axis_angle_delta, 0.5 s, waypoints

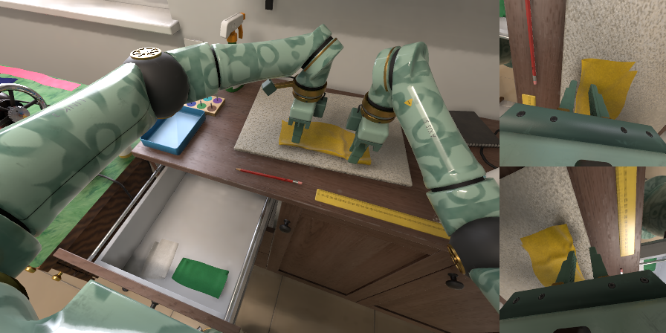R 599 -87 866, 2 0 -100, -100 1 -2, 26. L 620 55 863, 2 1 -100, 100 2 2, 24. Base. Head 20 52. Camera 178 26 1271, 58 21 -79, 34 -94 0

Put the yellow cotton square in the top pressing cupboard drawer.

right position: 2.3 0.4 -0.8; rotation: -0.06 1.00 -0.04 1.6
left position: 0.9 -0.3 -0.2; rotation: 0.25 0.97 -0.02 0.9
base: 0.0 0.0 0.0
head: -0.1 0.0
